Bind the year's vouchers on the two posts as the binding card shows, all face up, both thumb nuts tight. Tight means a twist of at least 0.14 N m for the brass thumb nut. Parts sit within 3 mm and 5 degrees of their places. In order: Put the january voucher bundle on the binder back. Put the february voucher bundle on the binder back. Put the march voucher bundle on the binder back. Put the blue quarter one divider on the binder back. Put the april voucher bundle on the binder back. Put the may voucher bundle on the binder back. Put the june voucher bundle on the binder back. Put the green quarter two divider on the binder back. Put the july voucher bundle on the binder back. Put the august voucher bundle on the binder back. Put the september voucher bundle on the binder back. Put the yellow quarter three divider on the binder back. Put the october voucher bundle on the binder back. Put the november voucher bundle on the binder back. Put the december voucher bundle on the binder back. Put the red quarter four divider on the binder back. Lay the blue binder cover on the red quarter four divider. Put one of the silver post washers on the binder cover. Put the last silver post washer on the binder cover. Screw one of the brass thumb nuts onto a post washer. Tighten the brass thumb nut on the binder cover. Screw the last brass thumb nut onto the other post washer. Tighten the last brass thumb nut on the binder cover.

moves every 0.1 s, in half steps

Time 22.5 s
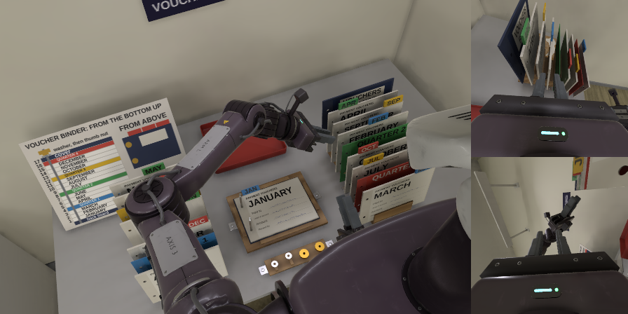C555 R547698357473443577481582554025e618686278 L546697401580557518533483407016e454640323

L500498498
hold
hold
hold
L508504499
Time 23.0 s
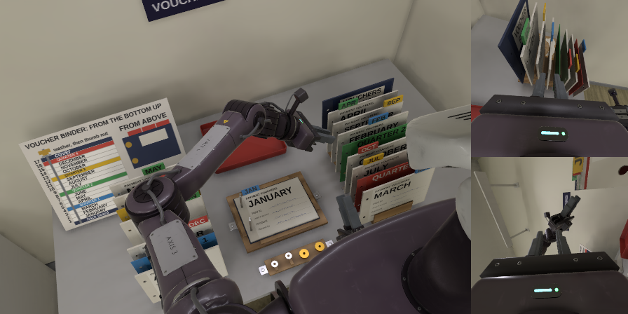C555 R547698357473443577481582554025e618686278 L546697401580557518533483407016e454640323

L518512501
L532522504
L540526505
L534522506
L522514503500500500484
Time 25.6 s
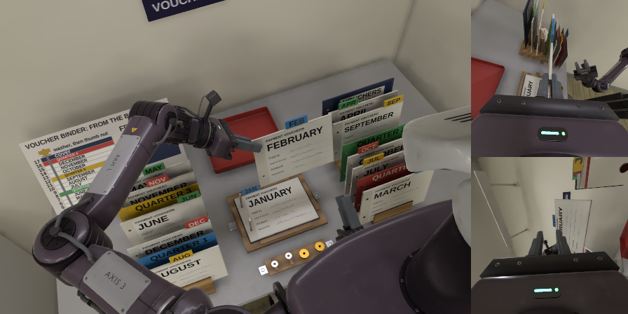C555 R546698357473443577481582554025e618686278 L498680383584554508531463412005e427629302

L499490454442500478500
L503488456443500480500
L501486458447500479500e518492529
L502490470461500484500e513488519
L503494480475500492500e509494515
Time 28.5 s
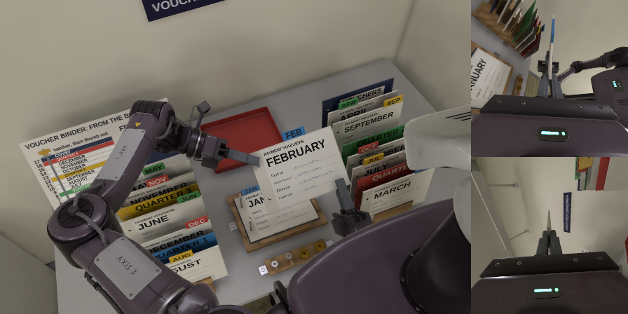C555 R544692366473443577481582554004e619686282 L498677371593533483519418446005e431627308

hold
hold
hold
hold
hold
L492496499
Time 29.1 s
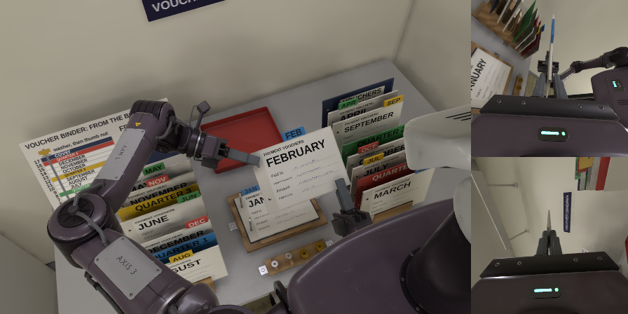C555 R544692366472443577481582554004e620686282 L498677371593533483519418446016e431627308

L480490501500500502500
L466484504502502504500
R500500498 L458482505509504509500e503446510
R498510502496500498500 L466486504519506521500e492442495
R496520504488500495500 L480492499530510534500e489450487
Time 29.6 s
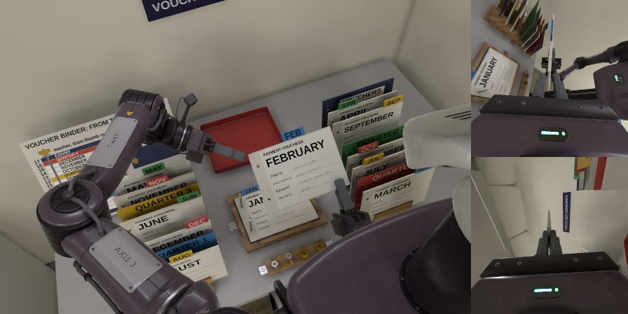C555 R544693366472444578481583553004e619686282 L489674373589542483524424439016e431616308

R491540511475500492500 L492512495537514544500e491462483
R485560517465500488500 L497534490541516547500e484480477
R481570519459500487500 L497556488543516547500e484496473
R479574519455500485500 L495566490545516547500
R479576517457500485500 L495570488543516547500
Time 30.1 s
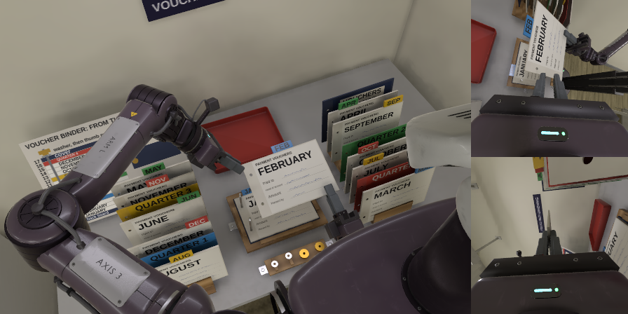C555 R540709371468476592492597523004e621685283 L487685371562579497537468413016e426612301

R483572515461500486500 L495570490539514546500
R491558511473500492500 L497570492530510534500
R496546504484500495500 L500570494519506523500
R498532502 L500554496509504511500
R500516500 L500534498
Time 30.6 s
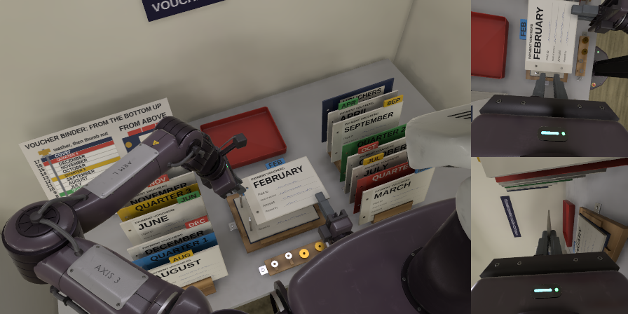C555 R537725374467500594500600500004e619686283 L486704370538591513533500406016e424615299

R502506498 L500518500
hold
R502498498
L502498498
hold
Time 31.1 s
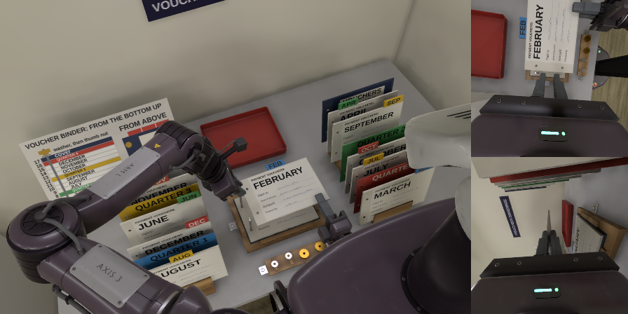C555 R537726374467500594500600500004e619686283 L486706370538591513533500406016e425616300

hold
hold
R496500496
R488502493
R479504491
R477506491498502500500
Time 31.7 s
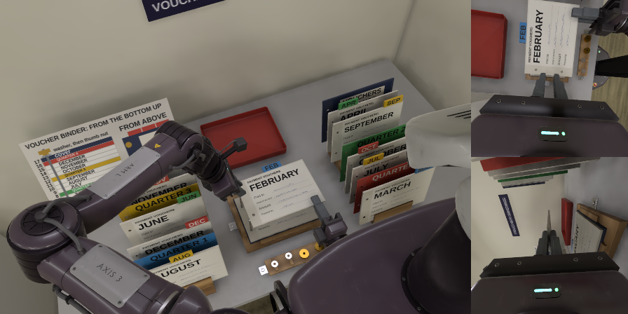C555 R533727373467500594500600500004e616687283 L486706370538591513533500406016e425616300

R482506493
R492508495
R498508498502498500500
R502508500502500498500
R502512498505500488500
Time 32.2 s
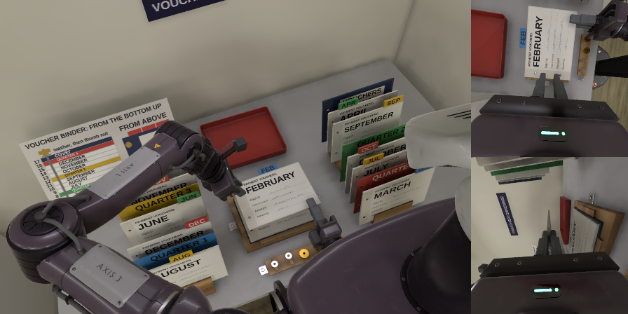C555 R531729372467500595502600500004e612688283 L486706370538591513533500406016e425616300

R500516498507500480500
R498512498507500482500
R500508498505500486500
R500502498503500492500
hold
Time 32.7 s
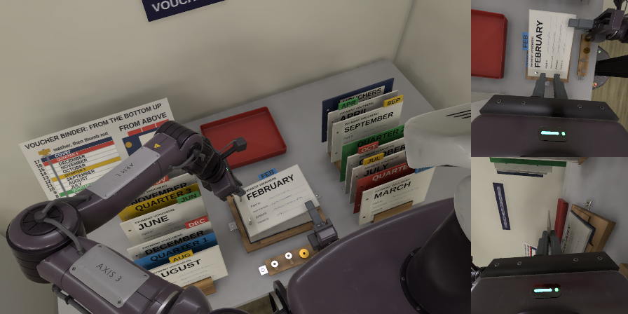C555 R530732372467501595517598505004e611688284 L486706370539591513533500406016e425616300

R502498498
hold
R502498498500500502540
R502498500500500502540
R502498500502500502540
R502498500502500500540
R502498498500500500540
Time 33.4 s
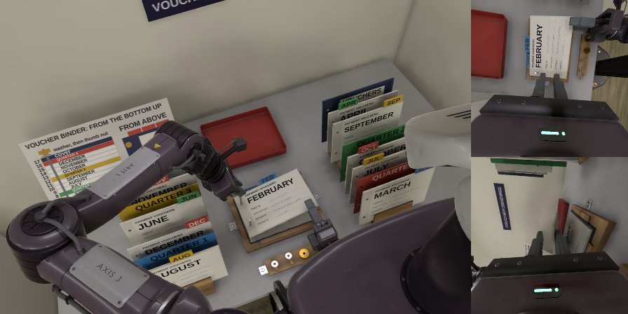C555 R530732372468500595516599505032e611688284 L486706370539591513533500406016e425616300

R502498498500500500540
R502500498500500500540
R502500500500500500531
hold
hold
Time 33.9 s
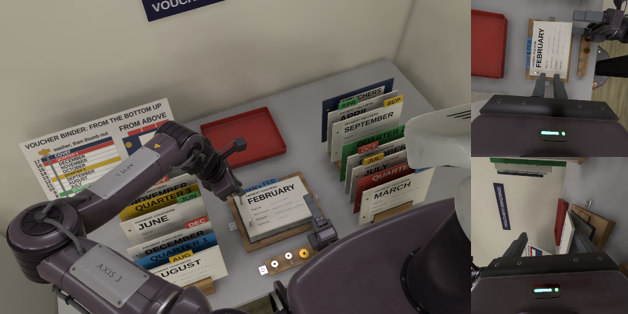C555 R530732372468501595516599505092e611688284 L486706370539591513533500406016e425616300

R502498498 L504498498
R505498490 L516500497502500498500
R509498477 L534500496502498494500
R518494461502500502500 L562502494501498486500
R527488446502500504460 L588502492501500480500
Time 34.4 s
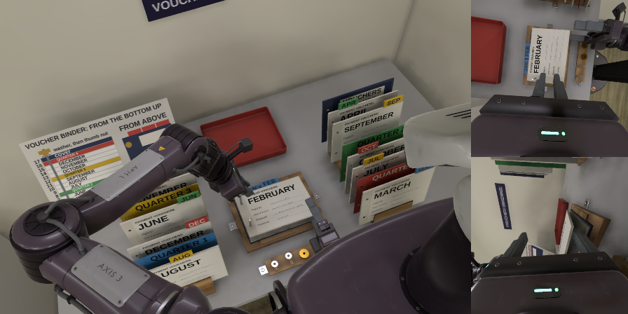C555 R532732367468500595516599506092e613687281 L493707369543589514534498406016e425618300

R540478439507498510460 L602502493500498476500
R552466441513498517460 L608504493500498476500
R561460448518498525500 L610504491502498474500
R563458456522498529500 L608504493502498474500e519538519
R550468467518498523460 L606504493502496474500e523538523
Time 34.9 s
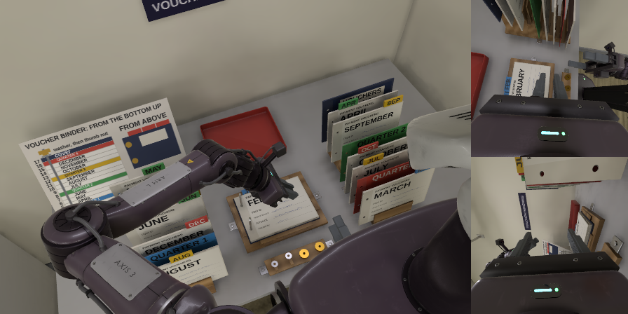C555 R546723352467483593499598518065e622682273 L522708367563576515534491406016e430628305

R533478478511498515460 L608502493502496474500e527544522
R515488489506500508500 L608502491502498474500e531548520
L604504491502498476500e537552520
L594508496501498480500
L582512497501498484500
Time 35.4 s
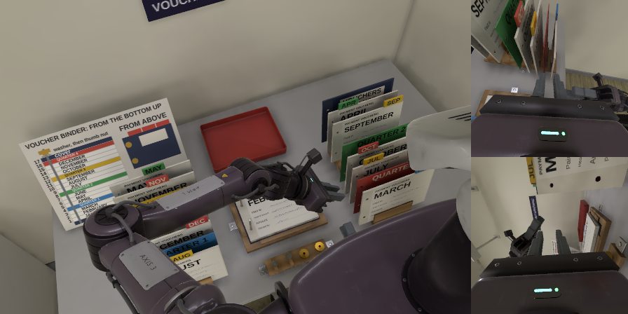C555 R550720350468476592492597523025e622681270 L550709365578560517533484407016e439641311

L556512500501498490500
L528510500
L512504499
R500498498 L504502498
hold
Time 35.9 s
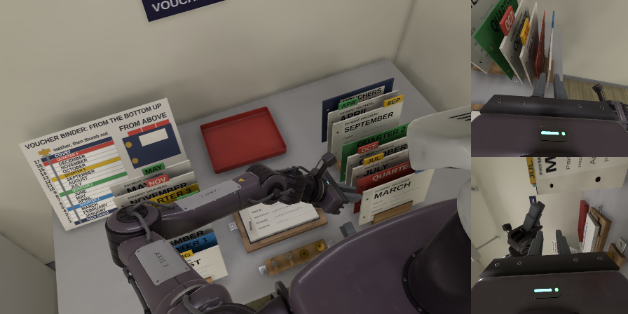C555 R550720350468476592492597523025e622681270 L559712366580557518533483407016e444646314

hold
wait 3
L496500498
hold
hold
hold
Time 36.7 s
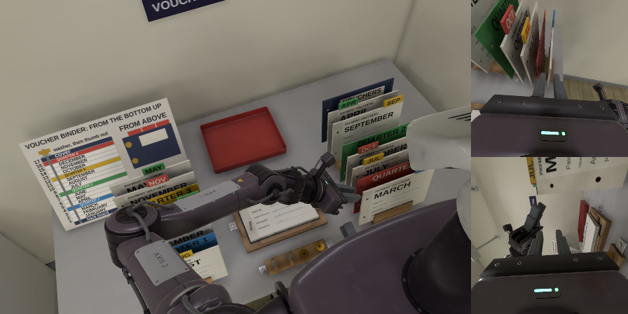C555 R550720350468476592492597523025e622681270 L558712366580557518533483407016e444646313

L510504501
L520510503
L532520504
L539526508
L534522506
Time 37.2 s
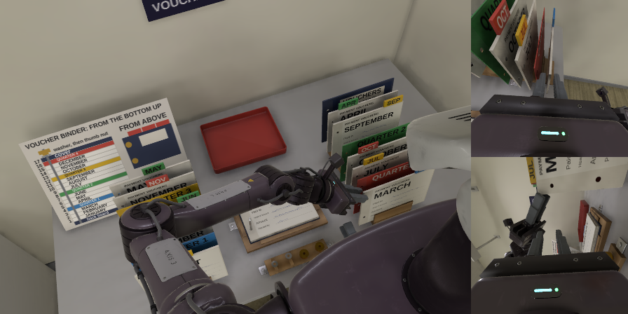C555 R550720350468476592492597523025e622681270 L565716367580557518533483407016e450649316

L522514503502500500484
L510506499
hold
hold
hold
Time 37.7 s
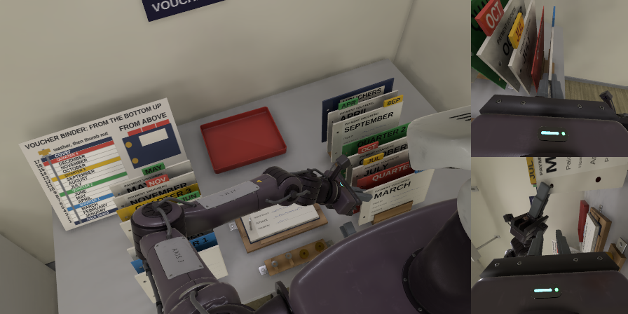C555 R550720350468476592492597523025e622681270 L568718368581556518533483407005e453650317

hold
L500498498500500500500
L496492498
L492480501
L484456501
L472436500
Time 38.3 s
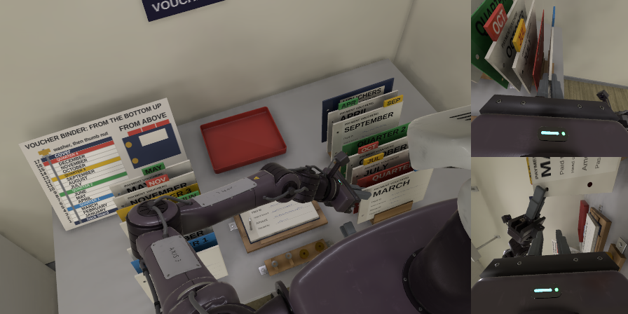C555 R550720350468476592492597523025e622681270 L566714368580557517532483407005e451648317

L458414499
L446400497
L433402494
L423412485
L406436474
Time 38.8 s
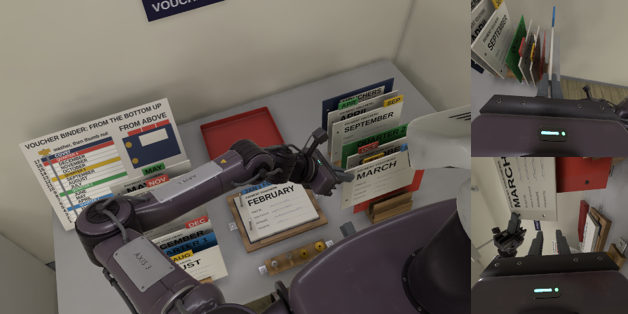C555 R550720350468476592492597523025e622681270 L550690367580557518533483407005e435634310

L392460465
L383476459
L381482460498500498500
L388484465494500496500
R502498500502500502500 L400486476486502495500
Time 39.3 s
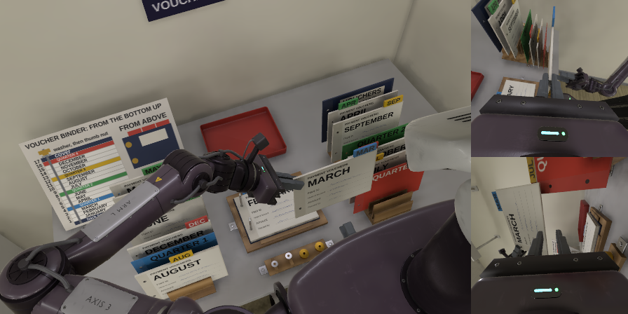C555 R550720349468476592492597523025e623681270 L519682358581556517533481407005e419626285

R500488504506500504500 L424488501471502490500e493480488
R499476510510500503500 L445488524457500483500
R497454518520500507500 L460490539447500481500
R496434524529500510500 L467490544443500480500
R492424525533500512500 L471488544445498480500
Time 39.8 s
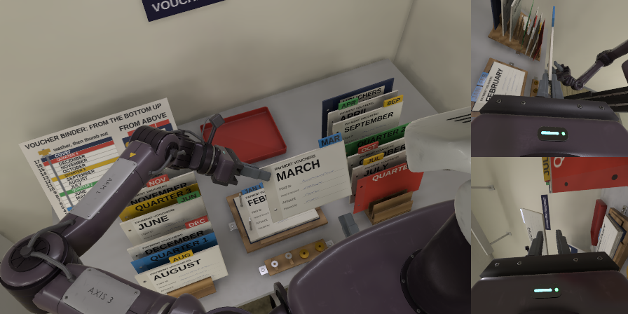C555 R549711353470461587487592537025e620683273 L503679364588546494526441423005e422624294

R491426521533500512500 L474488540449498481500
R495446514525500510500e478510507 L482490527463500486500
R499468508514500507500e484504499 L491492515480500493500
R500484500508500501500e492502499 L496494504490500497500
R502492498e496502502
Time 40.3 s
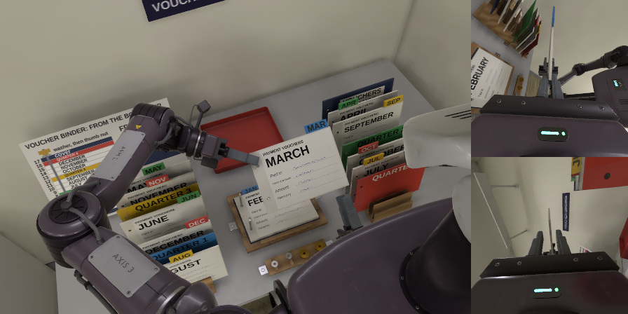C555 R547698358473443577481582554025e616685275 L498677371593533483519418445005e430622307

Re498502504
hold
hold
hold
hold
L504496498
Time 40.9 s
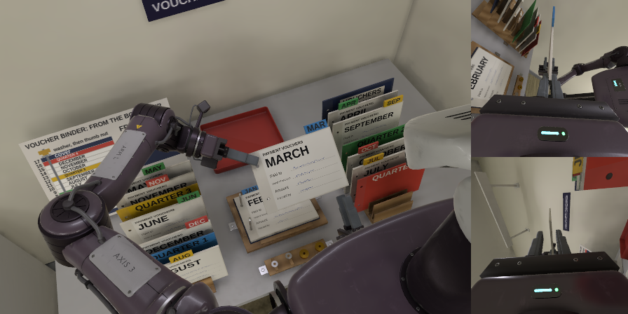C555 R547698358473443577481582554025e617685275 L498678371593533482519418445005e430622307

hold
L504498498
R500500498500500502500 L504498498500500498500
hold
R502498500
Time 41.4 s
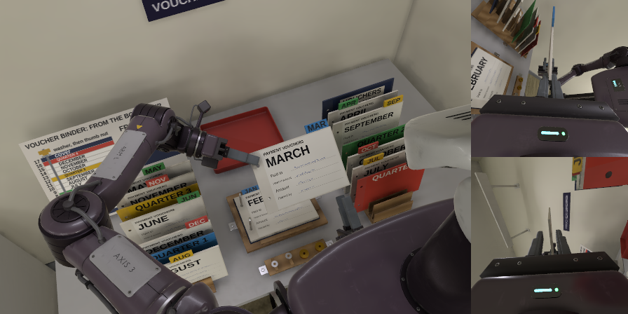C555 R547698357473442577480582554025e616685275 L498677371593533482519418446005e430623307

R500492506
R497488514
R494480524
R490474533
R492476529
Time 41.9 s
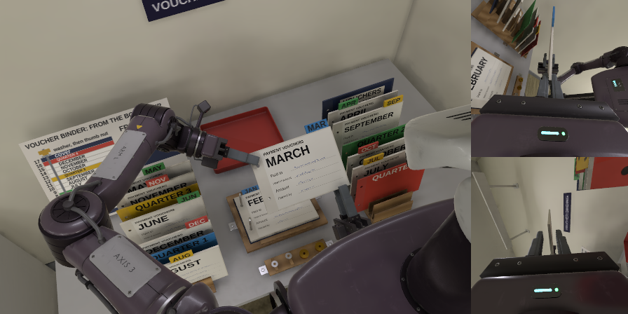C555 R545693364473442577480582554025e618686279 L498677372593533483519418446005e430623307

R495484518500500500475
R499492508
R500496500
hold
hold
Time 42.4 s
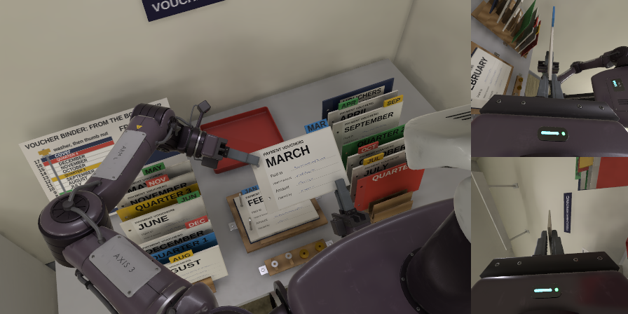C555 R544692366473442577481582554004e618686281 L498677371593533482518418446005e430623307

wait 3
L502498498500500500514
L502498498500500500511
R502498498502500500500
hold
hold
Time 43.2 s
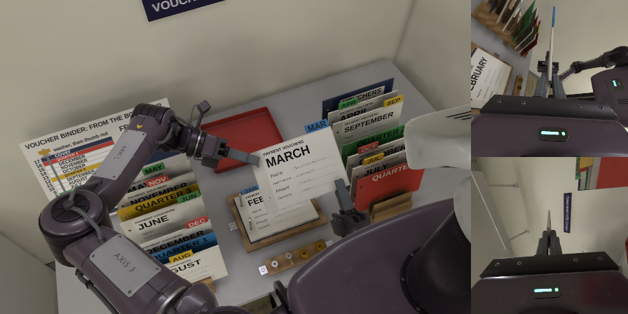C555 R544692366473442577481582554004e618686281 L498677371593533482518418445018e430623307

hold
L502498498
L492496499
L480492501500500502500
L466486504504500506500
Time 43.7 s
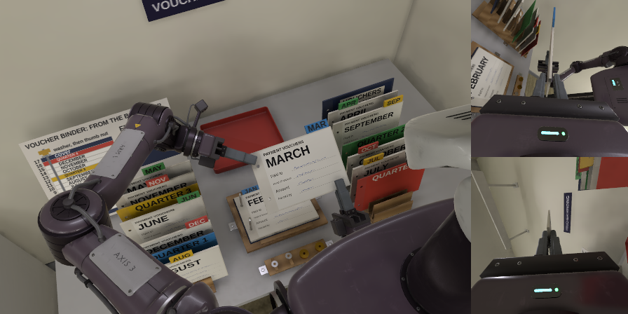C555 R544692366473442577481582555004e618686281 L495677372593533482519418446016e430621307

R502500498 L458480507509502509500
R500508502494500498500 L466484504519506521500
R496522506486500497500 L480494499530512534500
R491542511476500494500 L490514495537514542500
R485558517465500488500 L495534490541516547500
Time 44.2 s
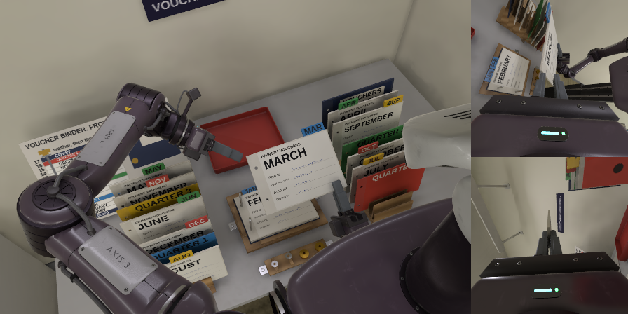C555 R543697367472452583484588545004e619686281 L487675373581557486531438428016e429609305

R481570521459500485500 L497554488543516549500
R479576521455500485500 L497564488543516549500
R481574517457498487500 L497570488541516547500
R485570515463498486500 L495570490541514543500
R491560511473500490500 L497572492530510532500
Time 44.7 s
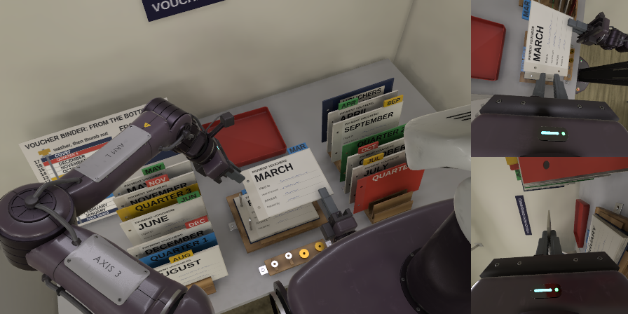C555 R537718373467492594497600508004e621685282 L486693370547588507535488407016e426605300

R494546506484500495500 L500568494519506521500
R496530502 L500554496511504511500
R500516500 L500534498
R502506498 L502518498
L502506498
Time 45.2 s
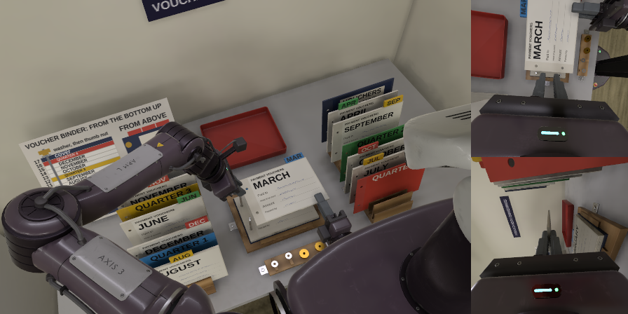C555 R536726374467500594500600500004e618686282 L486706370539591513533500405016e426609301

hold
hold
hold
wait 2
R496500498
R488502495498500500500
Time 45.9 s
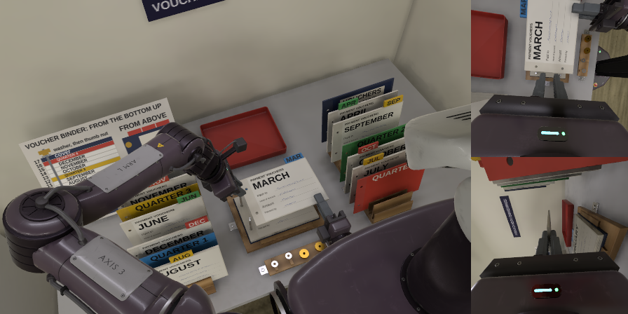C555 R536726374467500594500600500004e618686282 L486706370539591514533500405016e426609301

R479504491
R475506490
R484508493
R494508496
R498508498500500500500
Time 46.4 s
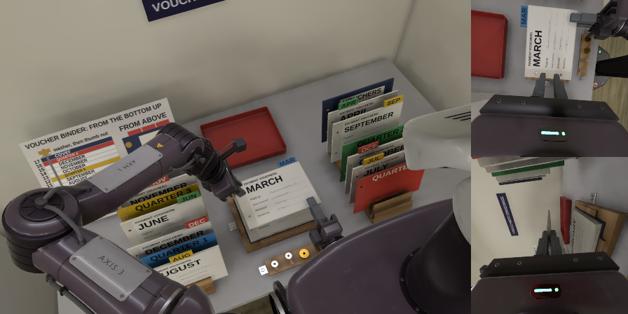C555 R531728372467501594500600499004e613688282 L486706370539591514533500405016e426609301

R500510498502500496500
R500512498505500488500
R500514498509500479500
R500510498507500482500
R500508498505500488500
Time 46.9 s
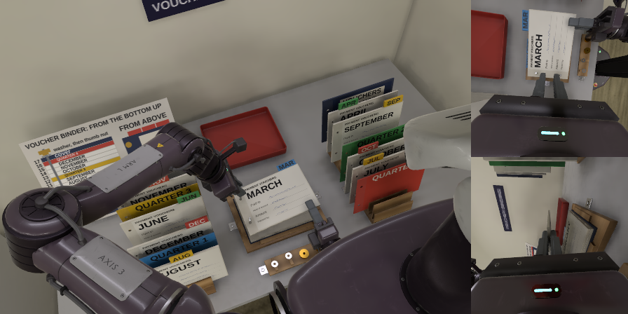C555 R530732372467501594514599504004e611688283 L486706370539591514533500405016e426609301

R500504498504500494500
R502500498
hold
hold
R502498498500500500540 L514500495502494494509
R502498498500500500540 L527502490503486484500
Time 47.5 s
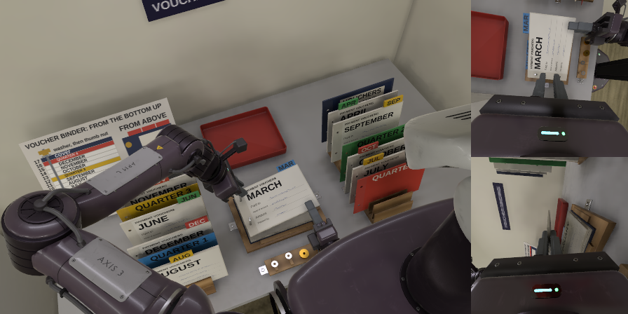C555 R530732372467501594516599505004e611688283 L488706369542590515536500407016e425610300

R502498498502500502540 L545502483506476470500
R502498498502500502540 L559500478509466455500
R502498498500500500540 L561494476509460447500
R502498500500500500540 L557488478511456445500
R502498500500500500540 L551484481511456445500e484550431
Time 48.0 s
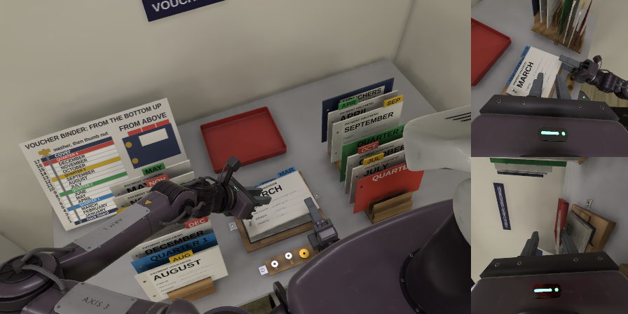C555 R530732372467500594516599505048e611688283 L502705364566563540562484424025e418624284

R502498500500500500540 L543482483511456445500e492550440
R502500500500500500537 L531480482512456443500e499550448
L521480481512456443500e503552454
L511482479513456445500
R502498498 L505484478513456445500
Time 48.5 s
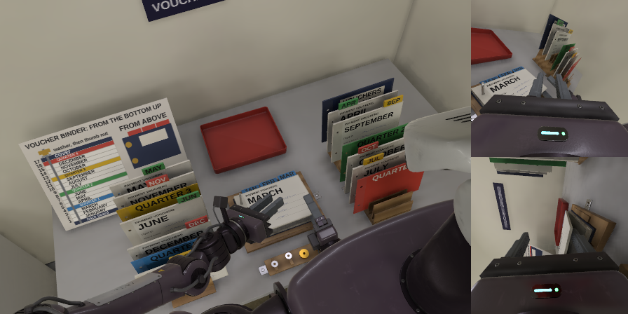C555 R530732372467501594516599505092e611689283 L508701359565522573572453449025e417637270

R505498490 L500492476512456443500
R509498479 L496502474510456443500
R514492467 L492510468511456445500
R515482457502498500500 L488516465513456445500
R508462461508488494500 L483524457513456445500
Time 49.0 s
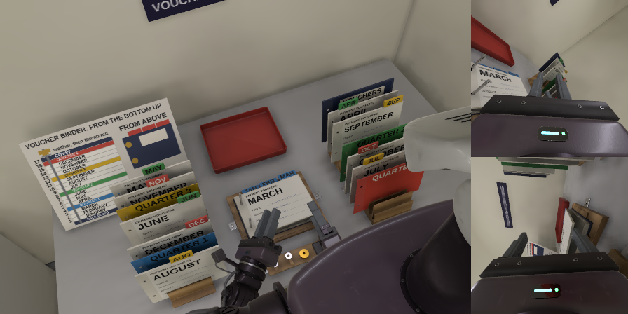C555 R532729364465500594517598506092e614687280 L504703351533487594555422470025e428660265

R498442474515476485460 L477530453511454445500e593602444
R483430489523462477460 L473536448511454445500e609594419
R470428496528450470460 L470544442511456445500e624578406
R456436495532444468500 L472550438511458445500e639560393
R443450488534442468460 L472554438509460451500e648538396
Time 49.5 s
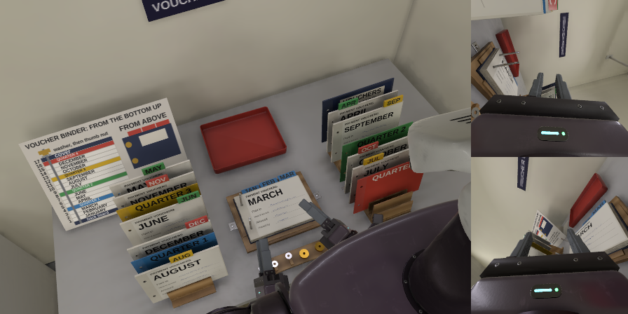C555 R524712362429494571532586540064e636679297 L497714336484474595519404478025e458683244

R428464479534442466460 L476546445506468464500e620518426
R416476473534442466460 L483530461503480478500e580506459
R410484472532442466464 L491516483501490490500e539502481
R412488472532442466500
R418492471534442464500
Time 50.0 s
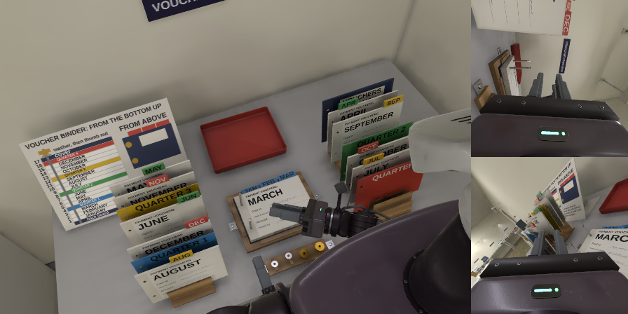C555 R502706355403507524523558578016e639673322 L493720330468476592509403477025e476685232

R426496471534442464500
R430496470532440464500
R436498474532442464500
R440498478532442466500
R443500480532444466500
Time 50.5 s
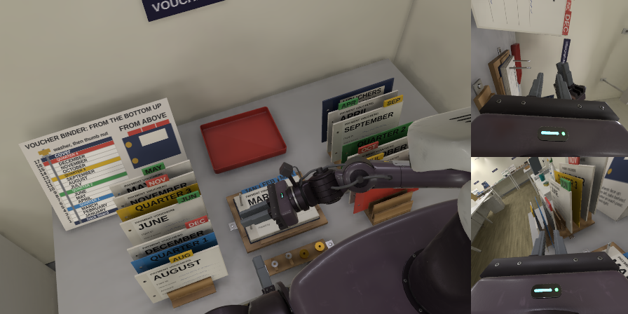C555 R484706348410538478488528595016e622666348 L494720330468476592509403477025e476685232

R447504481530450468500
R455508483522460475500
R467508484513476485500
R477508487507490492500 L502498496
R490506493
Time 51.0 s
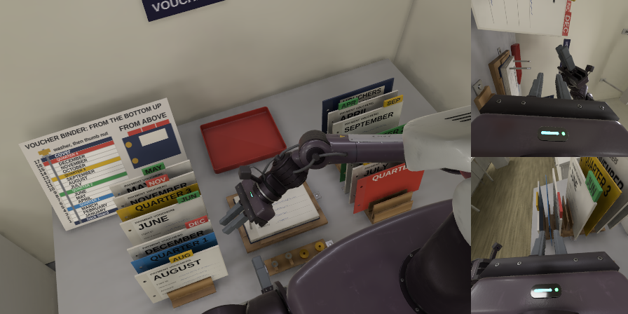C555 R474708344426557464468517593016e600658360 L493720330468476592508403477025e476685232

R498500496500498500500
R502500500
hold
hold
R500498498
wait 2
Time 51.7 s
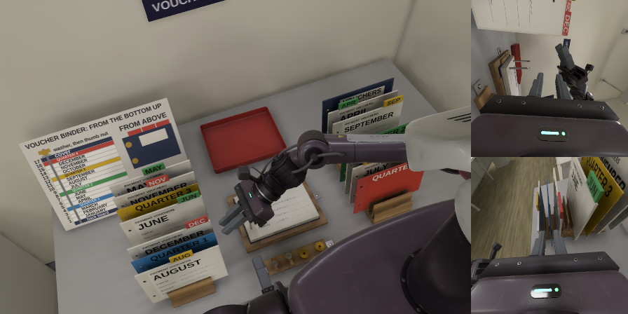C555 R474709344426556464467517593016e599658360 L493720330468476592508403477025e476685232

hold
hold
L500500500
hold
L500498500
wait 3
R494504494
